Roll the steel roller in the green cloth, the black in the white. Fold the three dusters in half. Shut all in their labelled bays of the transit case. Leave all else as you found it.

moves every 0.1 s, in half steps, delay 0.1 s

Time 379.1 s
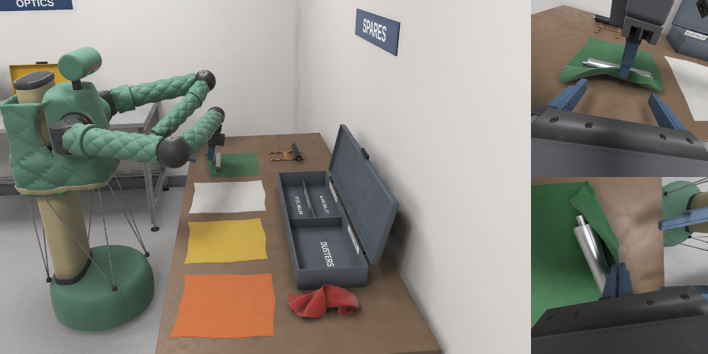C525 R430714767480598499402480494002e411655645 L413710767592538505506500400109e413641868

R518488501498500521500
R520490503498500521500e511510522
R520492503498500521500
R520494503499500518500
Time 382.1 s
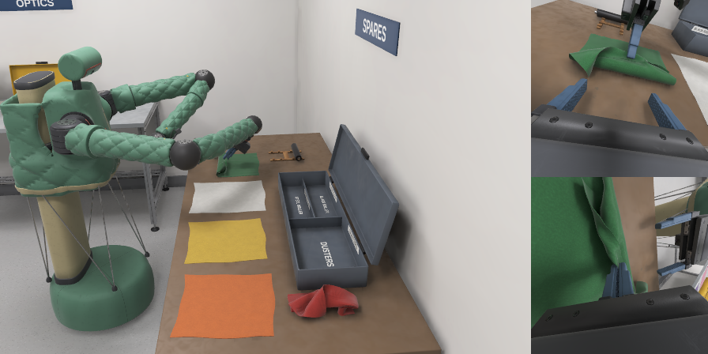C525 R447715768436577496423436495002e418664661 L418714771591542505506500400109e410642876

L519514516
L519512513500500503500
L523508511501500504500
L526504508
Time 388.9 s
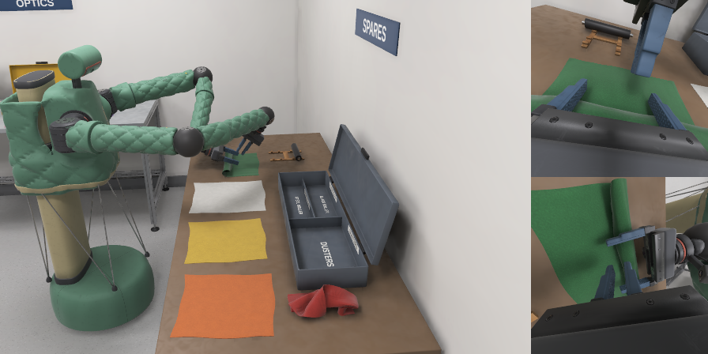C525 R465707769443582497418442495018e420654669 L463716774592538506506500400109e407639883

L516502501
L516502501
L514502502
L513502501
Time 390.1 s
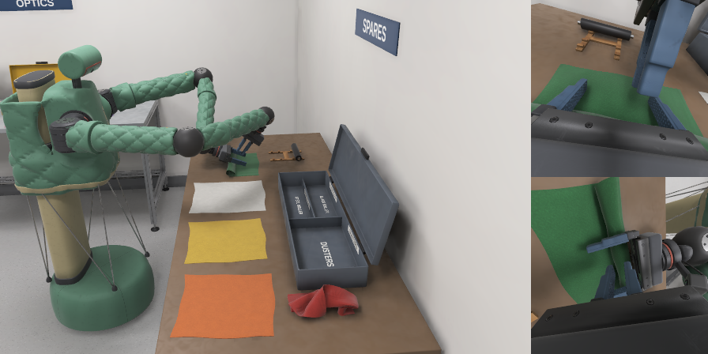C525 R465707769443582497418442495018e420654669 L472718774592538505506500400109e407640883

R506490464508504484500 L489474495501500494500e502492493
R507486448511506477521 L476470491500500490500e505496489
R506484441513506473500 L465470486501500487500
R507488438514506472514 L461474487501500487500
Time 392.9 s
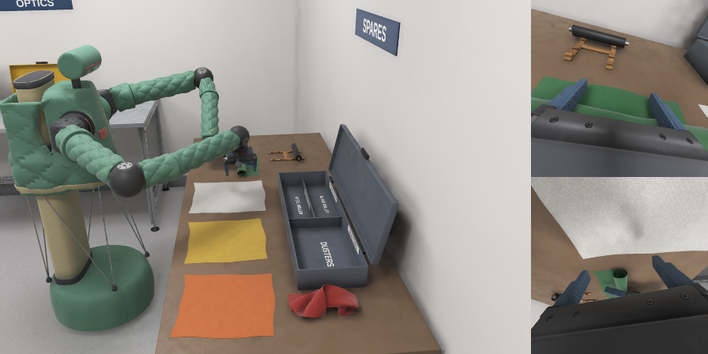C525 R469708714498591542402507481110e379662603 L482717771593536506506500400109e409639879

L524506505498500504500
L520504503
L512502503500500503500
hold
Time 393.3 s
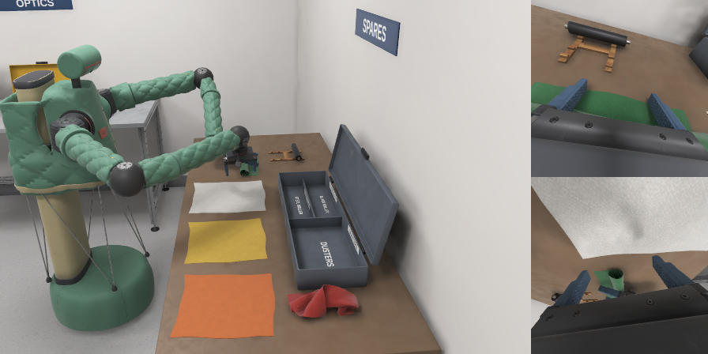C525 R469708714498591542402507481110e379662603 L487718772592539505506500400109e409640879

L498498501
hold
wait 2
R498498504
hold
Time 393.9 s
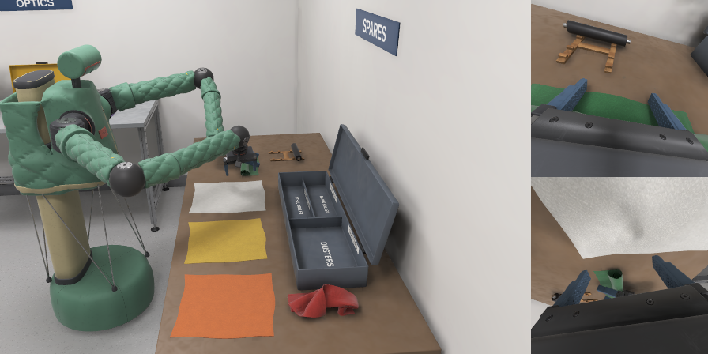C525 R469708714498591542402507481110e378662603 L488719772592540506506500400109e409640878

hold
hold
L498492501
L496484501
L487476502499500496500
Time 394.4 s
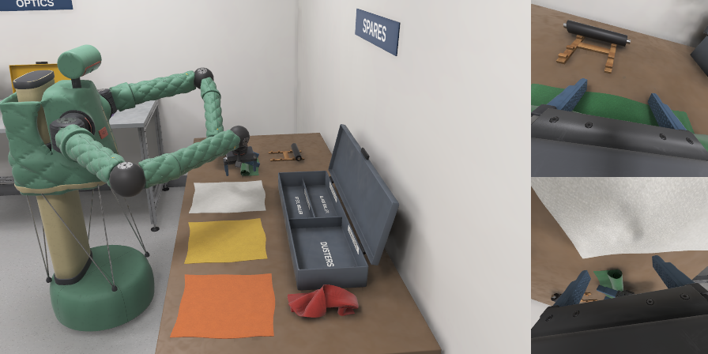C525 R469708714498591542402507481110e379662603 L488718772592540506506500400109e409640878

L477472502500500490500
L462468503500500483500
L454470502501500477500
L450476502501500472500e506510488
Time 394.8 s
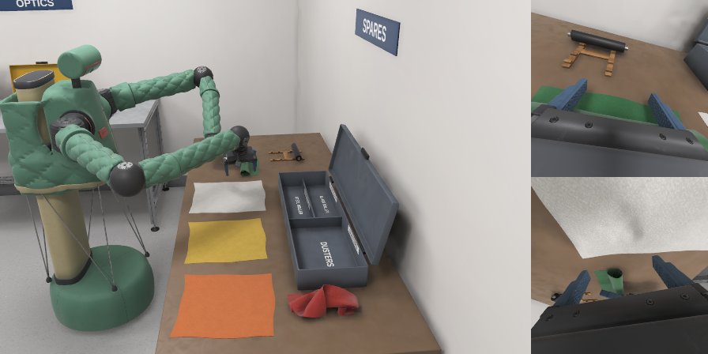C525 R469708714498591542402507481110e379662603 L483713772594534505506500400109e408638880

L451484501503500470500
L461492501502500479500
L471502501499500488500
L483510500499500496500
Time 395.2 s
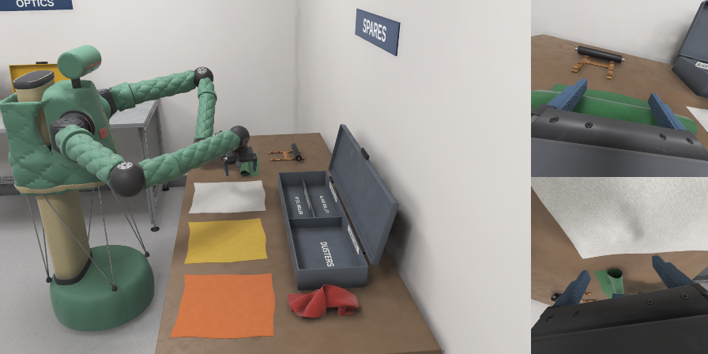C525 R469708714498591542402507481110e379662603 L473710772599515505505500400109e409640878

L494512502
L507508502501500502500
L517504503501500504500
L525504504499500506500
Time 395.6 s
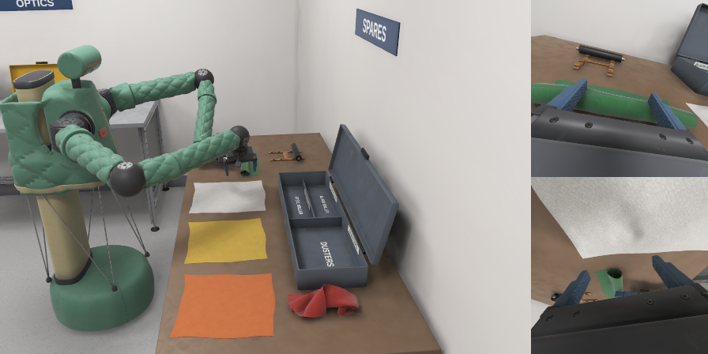C525 R469708714498591542402507481110e379662603 L473712772599514505505500400109e409641878

L528506504499500508500
L528506504500500510500
L530506503500500510500e502500493
L530508503499500508500e505502489
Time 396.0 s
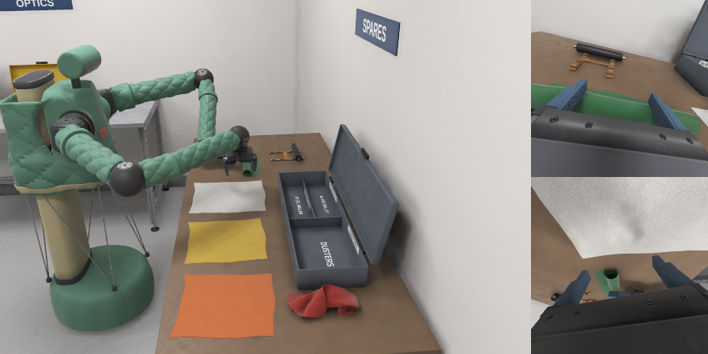C525 R469708714498591542402507481110e379662603 L479713772598519505505500400109e409641879

L531508505499500508500
L531510505500500510500
L531510505500500510500
L532512504500500510500
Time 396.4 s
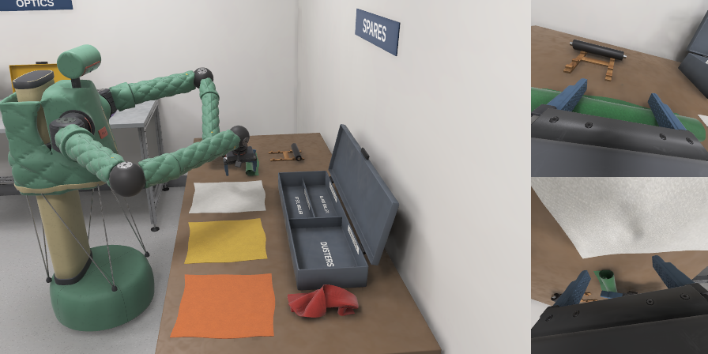C525 R469708714498591542402507481110e379662603 L485714773597524505506500400109e409640878

L532512504500500510500
L531512505499500508500
L530512503499500508500
L528512504500500507500
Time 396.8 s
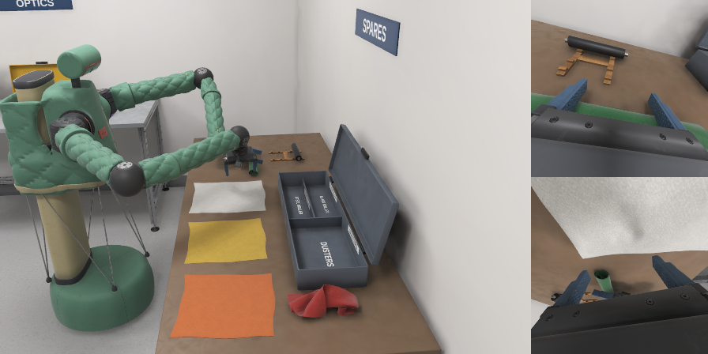C525 R469708714498591542402507481110e379662603 L492715773595530506506500400109e409640878

L528514504500500507500
L525514504498500507500
L525512504498500507500e507510485
L522512503499500506500
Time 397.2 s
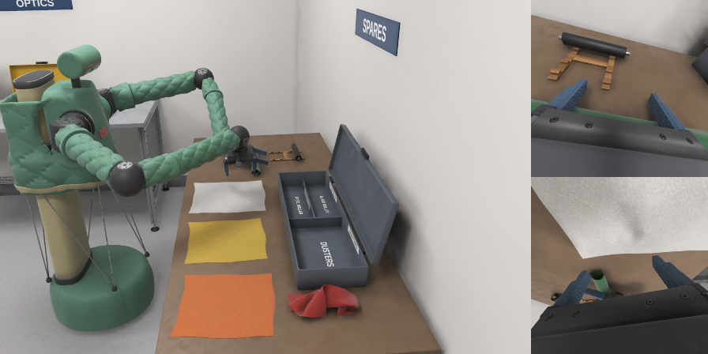C525 R469708714498591542402507481110e379662603 L499717773593536506506500400109e410640877

L520512503499500506500
L512508503
hold
hold
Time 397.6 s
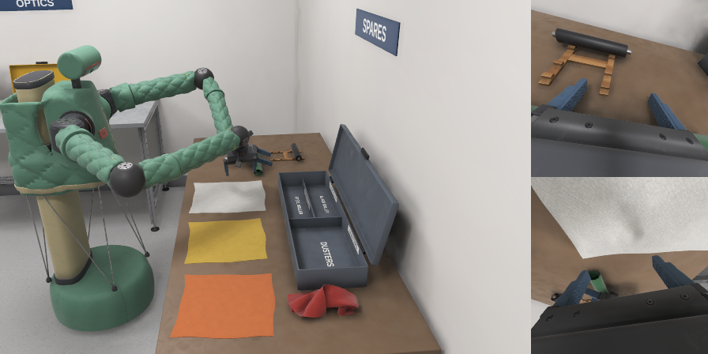C525 R469708714498591542402507481110e379663603 L503718774592540505506500400109e410639876

hold
R496496495 L500496503
R493494488497500500493 L500490503
R485494473496502501500 L500482503
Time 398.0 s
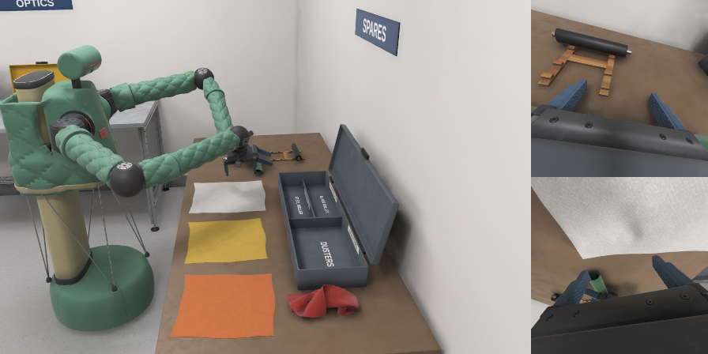C525 R469708713498591542402507481110e378663603 L503718774592540505506500400109e410639876

R481492464493502500488e486490488 L500472503497500500496
R478490457493502500500 L499458506489496508500
R478488454490502500494 L500446510481492519492
R478492454491504502500 L504444512478488524500
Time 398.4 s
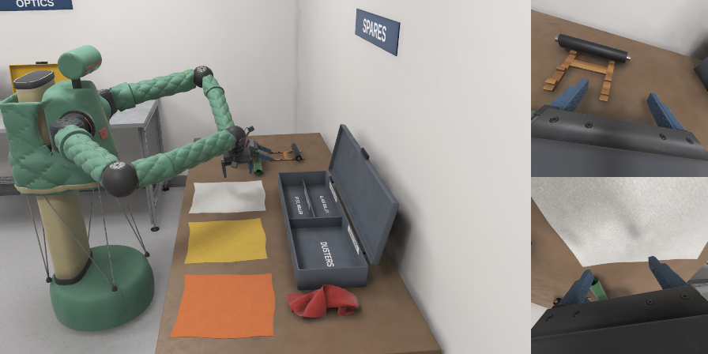C525 R465707705499592538402506482092e374660599 L504712774590544505508495400101e409637878

R480492453491504502495 L508448514476486525495
R480494453493502500500 L511462515475484523500e496492505
R478492454491502502495 L512470516475482521496e500496497
R477492452490502500500 L514480519478478521500e506506491
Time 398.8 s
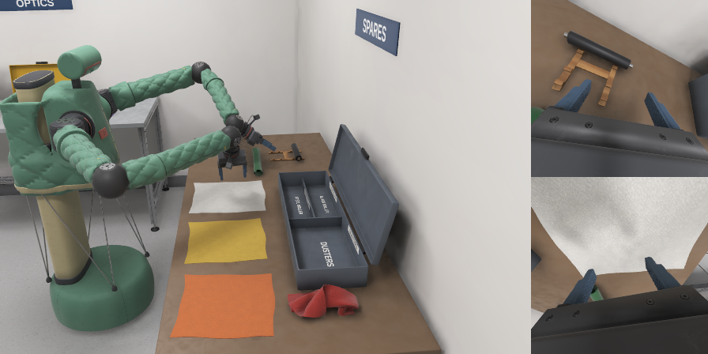C525 R461706695499595533401505484082e368659594 L506703777580559505520481404092e406632882

R478490454490502500494 L517486520480476520496
R478492454493504500500 L518492521481476519500
R480492455493504500495 L517494520480476517496
R479492451491502502500 L519494519479474518500
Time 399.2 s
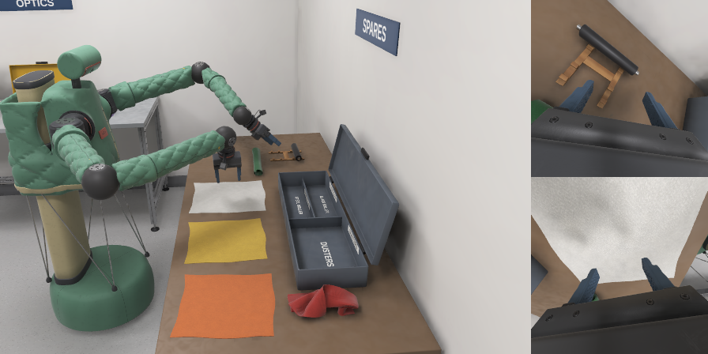C525 R457705685500596527401504486071e361658590 L509701781570571508539472412084e406633882

R478490454491502502494e479494488 L519494519480474517496
R477492452491502502500e479496488 L519494519481476519500
R476492453490502500495e480496490 L517492520481476519496
R477494455493502500500e480500490 L516492518480476517500
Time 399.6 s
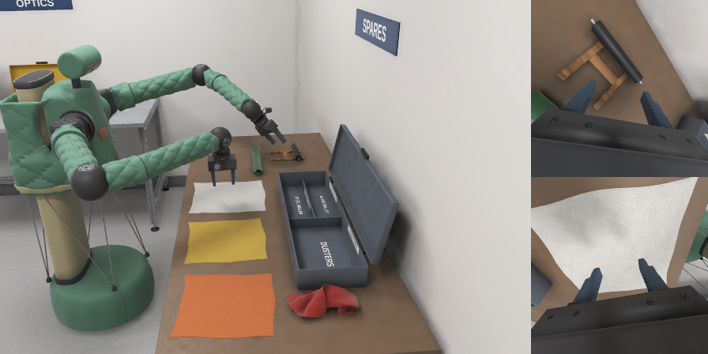C525 R453704674499598521401502487060e354657586 L514700784558581509558466426076e407635881

R477492455493504500495 L517494517480474517496
R474494455493504500500 L519494516481474519500
R472496456491502502496 L519494516481474519496
R472498456491502502500 L520494517483474517500
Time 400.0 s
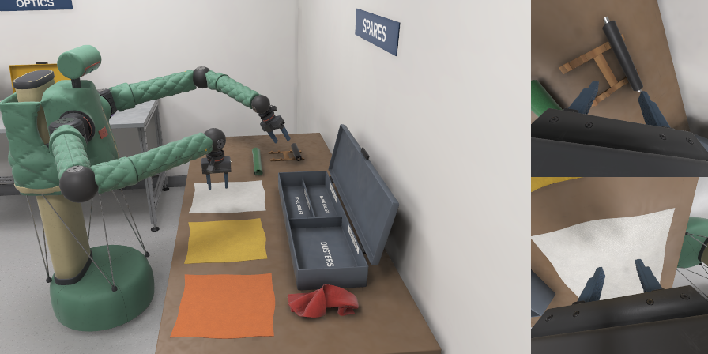C525 R448703665500599516401501489051e347656582 L518700787545589507575466443068e409638879

R472498459492502499496 L520496517484474519496
R469498458492502499500 L522498516485472521500e520518453
R468498456493502500496 L521496515487472519496
R468500459493502500500 L522496513489472518500
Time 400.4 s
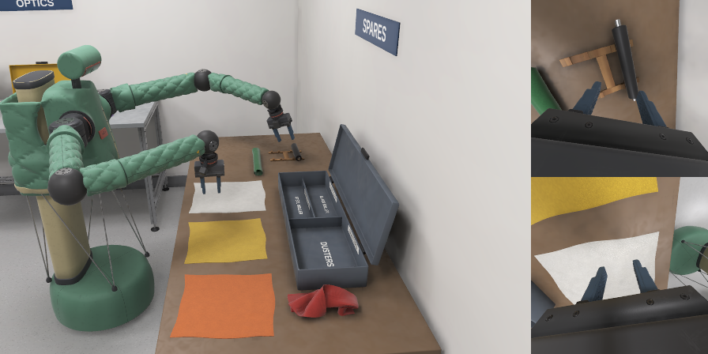C525 R443704655500599510400501491043e339657579 L523700790531595504589473463060e411641875

R468502459493502500496 L523500515490472520496
R466502460493502500500 L525502514491470522500
R467502462496502501496 L525504514493470520496
R466502460494502499500 L524504512495470521500
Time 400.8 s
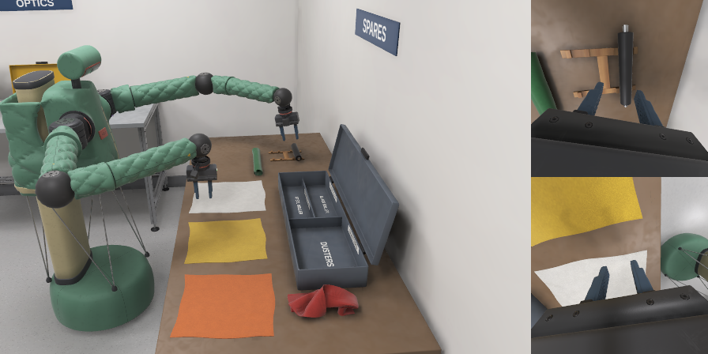C525 R436705647500600505400500492035e331657576 L528700793516599502598485485052e414644866

R468502459493502500497 L524506512495472521500
R468502464493502500500 L519518509496476518500
R474502472496502501500 L513530508497480512500
R481500481497502500500 L506530505499486506500
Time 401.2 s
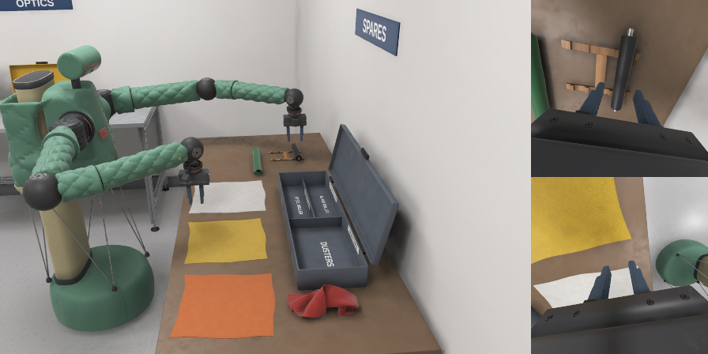C525 R430706638500600502400500493032e322658574 L533703795501600500600499504052e418648853

R488496487497500500500 L502520503500494500497
L498510504499498498497e508510470
Re511496505 L497502502500500500497
L497496502
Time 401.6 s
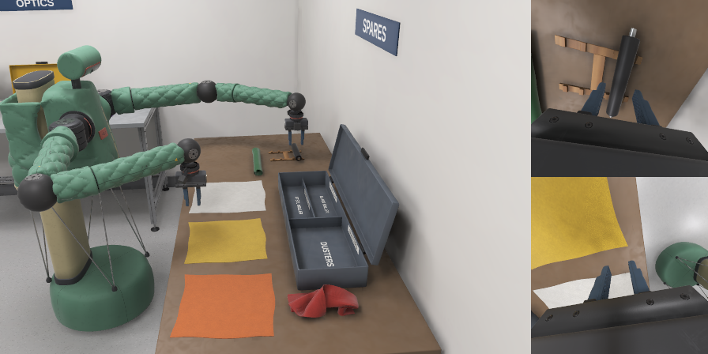C525 R428706636500600500400500494032e318658573 L534708795500600500600500508049e418650850

hold
hold
hold
R497496502
hold
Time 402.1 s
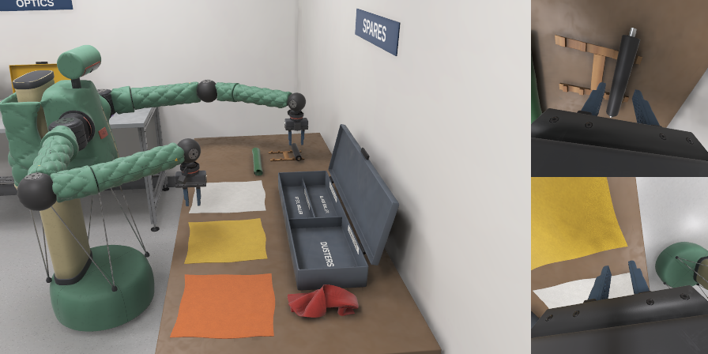C525 R428706636500600500400500494032e318657573 L534708795500600500600500508049e419650849

hold
L496504501
L496512501
L497526502
L497536502
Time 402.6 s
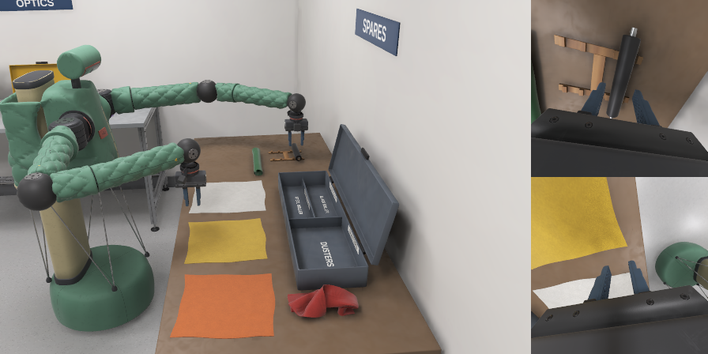C525 R428706636500600500400500494032e318657573 L534709795500600500600500508049e419650849

L497542502
L498536501
L497524502
L496514501
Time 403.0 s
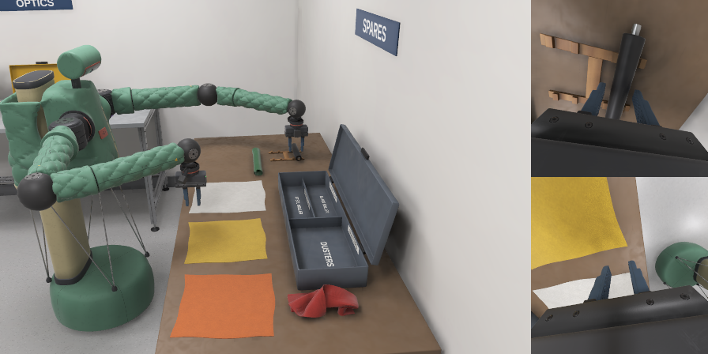C525 R428706636500600500400500494032e318657573 L534717795500600500600500508049e419655849

L497504502
hold
hold
L497496502499500498460
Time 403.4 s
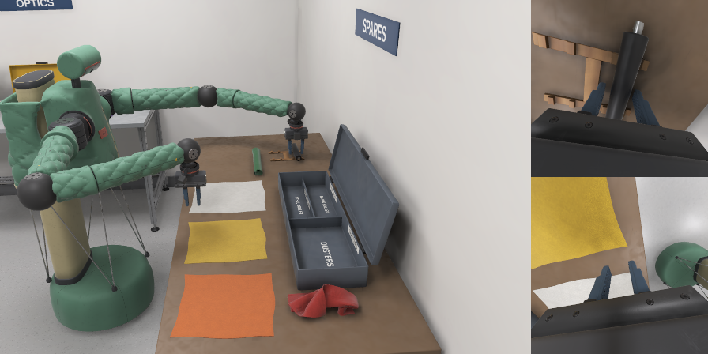C525 R428706636500600500400500494032e318657573 L534720795500600500600500508049e419656849

L497496502499500498460
L497496502500500500460
hold
L496496501500500500469
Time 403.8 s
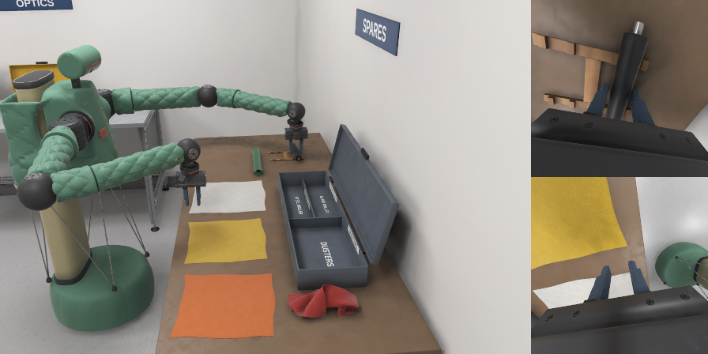C525 R428706636500600500400500494032e318657573 L534720795500600500600500508032e419656850

L497496502
hold
hold
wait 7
L497482502
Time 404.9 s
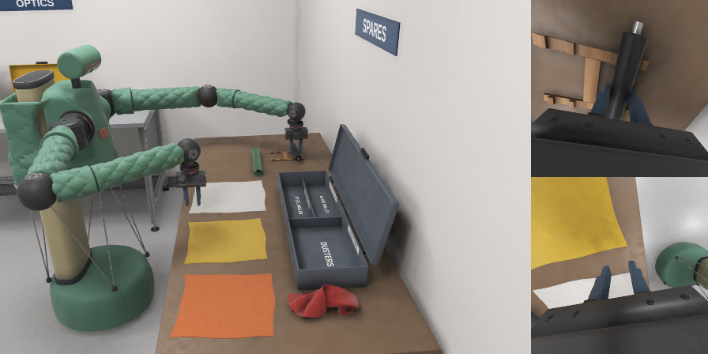C525 R428706636500600500400500494032e318657573 L534720795500600500600500508031e419656850

L494466502
L494440499
L491426494
L475428476e502470479
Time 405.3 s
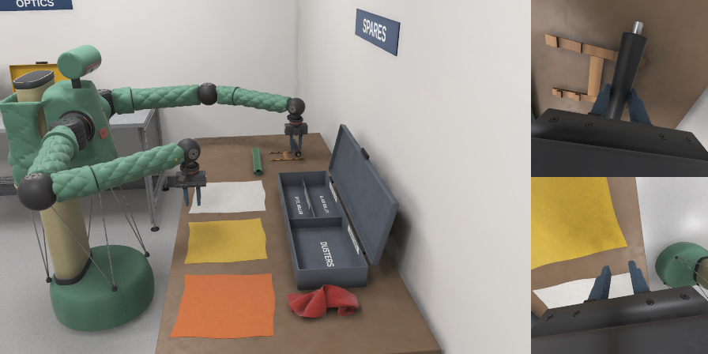C525 R428706636500600500400500494032e318657573 L534712795500600500600500508031e419654851

L458446456e502474486
L448470439e502488486
L443488433
L441500429
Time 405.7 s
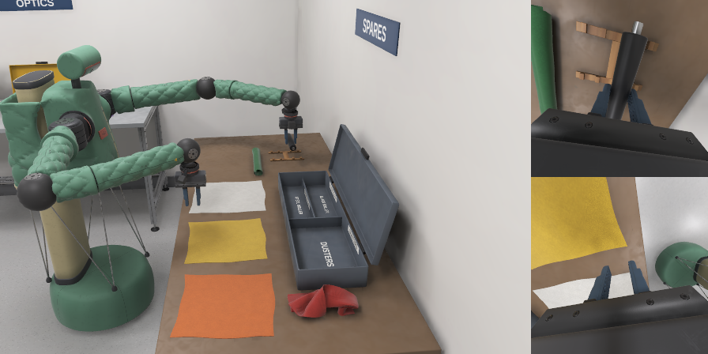C525 R428706636500600500400500494032e318658573 L526703785500600500600500508031e418647853

L440498432
L440498432e503506480
L439496431e507504472
L440496428e506502468
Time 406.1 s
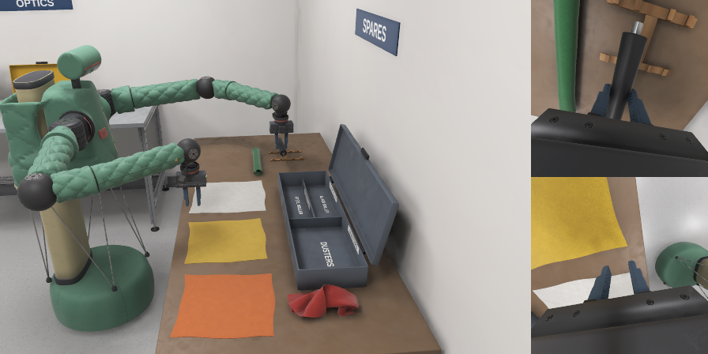C525 R428706636500600500400500494032e318658573 L514703770500600500600500508031e417646854

L441498429500502500500e505504469
L439498431e508506464
L439498431e509508461
L441496429e506504461
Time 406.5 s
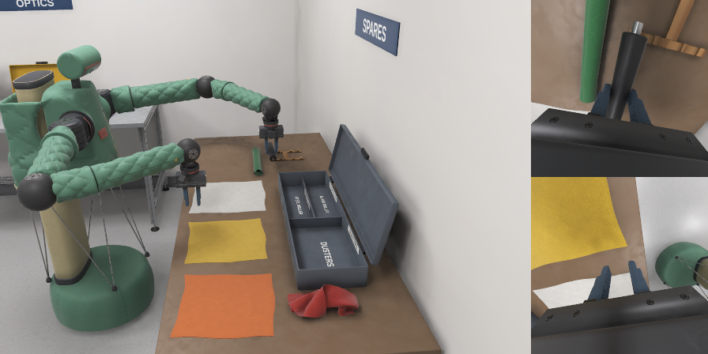C525 R428706636500600500400500494032e318658573 L500704753500600501600500507031e418645851

L441496429
L441496429
L439498431
L440496432e508506450
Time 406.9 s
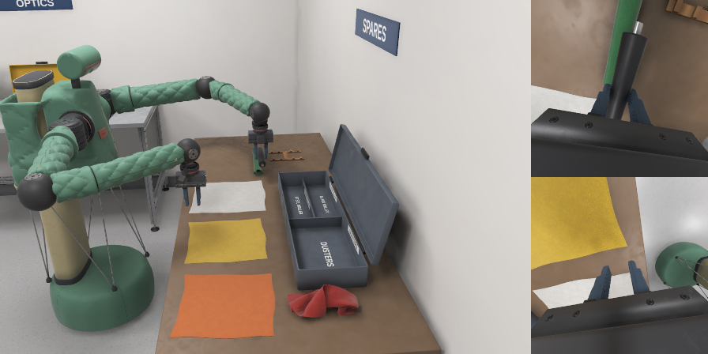C525 R428706636500600500400500494032e318658573 L489704740500600500600500507031e419644846

L443496433e505500449
L442496431
L439496431
L439498431498502501500
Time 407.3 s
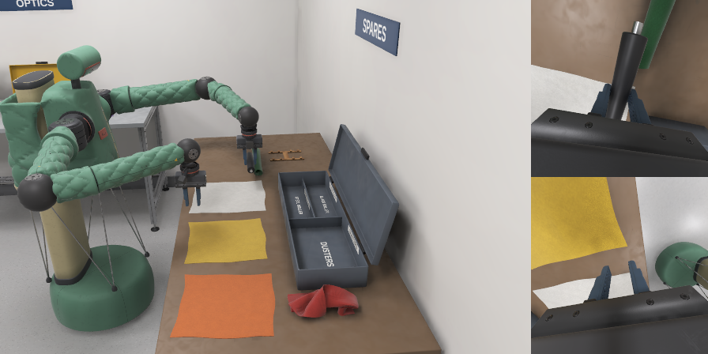C525 R428706636500600500400500494032e318658573 L478704725500600500600500507031e419643839

L439498431e505508439
L441498429e503502436
L442496431
L440498432
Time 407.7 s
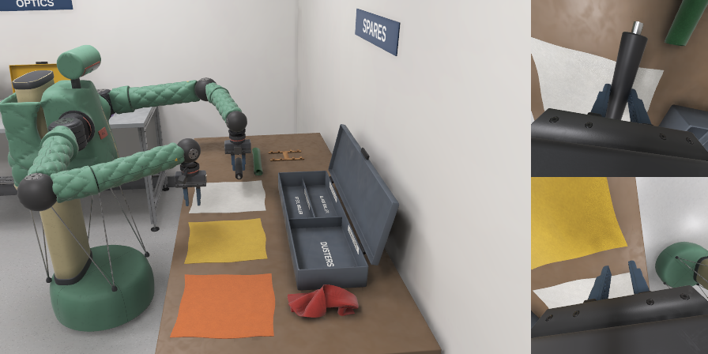C525 R428706636500600500400500494032e319657573 L466704710500600500600500507031e420643830

L439496431
L440496432
L442500431500502500500e495506429
L445514436e495512432
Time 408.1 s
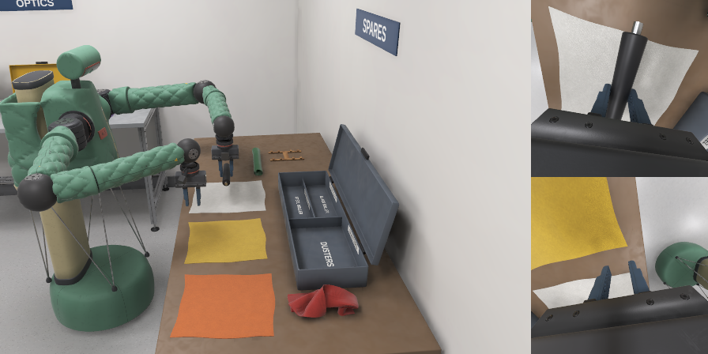C525 R428706636500600500400500494032e319658573 L453705695500600500600500507031e420643819

L451530444e495522436
L467548465
L486554488
L496544501
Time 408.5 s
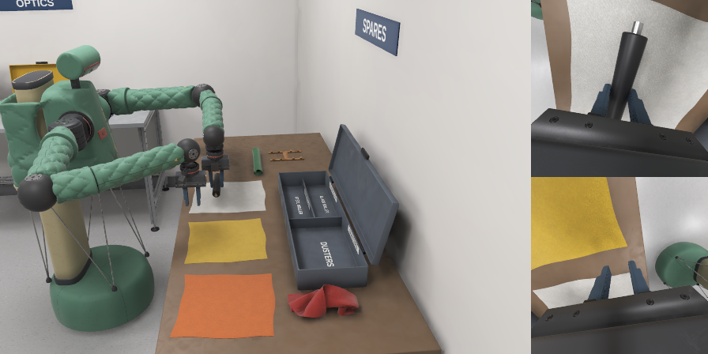C525 R428706636500600500400500494032e319658573 L445714685500600500600500506031e419647809

L497530502
L498512501
L498506501
L498504501
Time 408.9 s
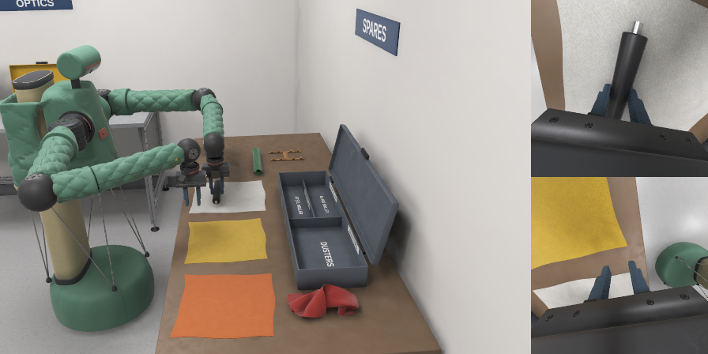C525 R428706636500600500400500494032e319658573 L445719684500600500600500506031e419650808

L497504502
L498504504
L500500503
L498498501
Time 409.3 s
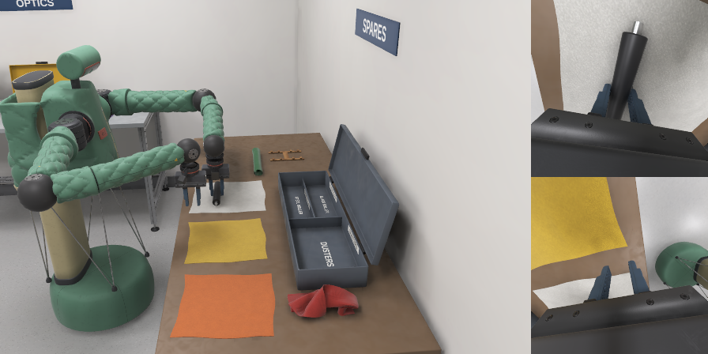C525 R428706636500600500400500494032e319658573 L445721685500600500600500506031e419651808

hold
hold
hold
L498496501500500500515
hold
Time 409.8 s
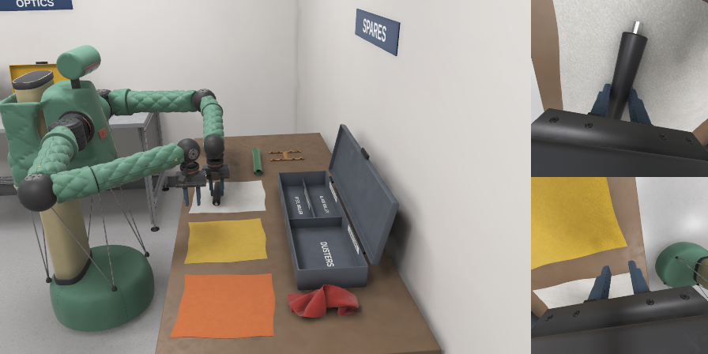C525 R428706636500600500400500494032e319658573 L445721685500600500600500506031e419652808

hold
hold
L498496504
hold
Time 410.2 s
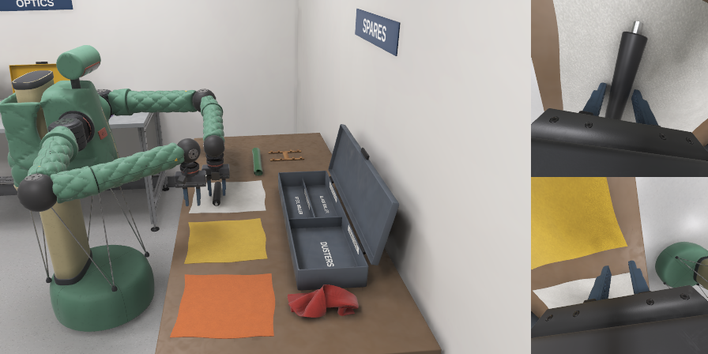C525 R428706636500600500400500494032e319658573 L445721685500600500600500506046e419652808

hold
L498496501
hold
L498494501
R499498508 L498488501
R497498517 L497478502e498492487
R497498530 L497462502
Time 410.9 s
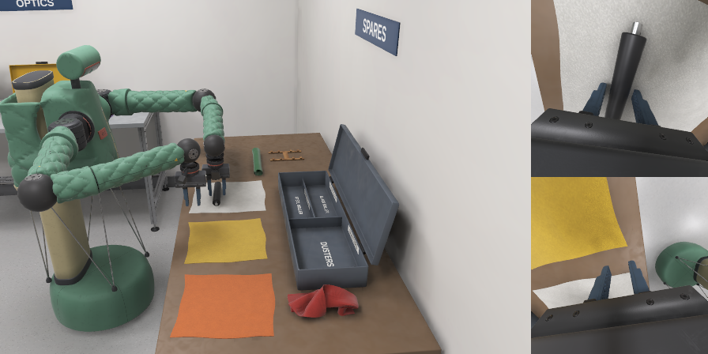C525 R428706636500600500400500494032e319658573 L445720685500600500600500506046e419651808

R496498538 L495448504499500498497
R496498545 L485448513500500500497
R496500548 L475458526500500500496
R497502550 L463476537
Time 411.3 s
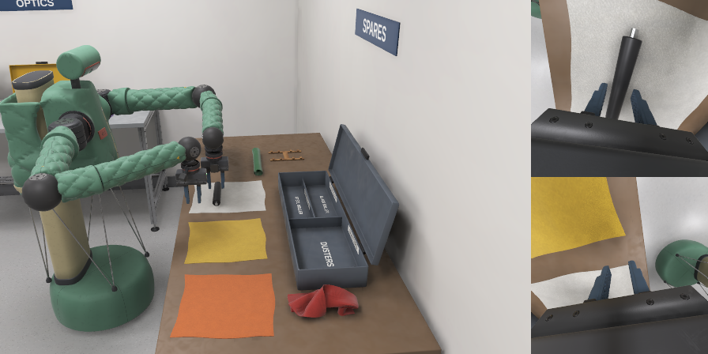C525 R428707644500600500400500494032e324658574 L444710686500600500600500506041e419645812

R497504547 L456492542500500500497e502494533
R497506547e532496509 L453498544e502496533
R495510544 L453498544500500500497
R495512544 L453500544
